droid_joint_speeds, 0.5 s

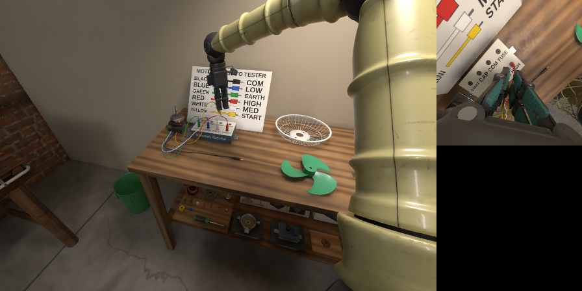R joints 141 25 23 83 142 77 120, 808 -317 174, -12 -8 -99, -98 18 11, 11. Torso joints 447. Head -21 37. Camera 131 -32 510, 74 -29 -61, -37 -93 0

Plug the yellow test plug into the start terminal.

[-0.43, 0.21, 0.51, -0.44, 0.11, -0.06, -0.34, 1.00, -0.001, 0.00, 0.00]
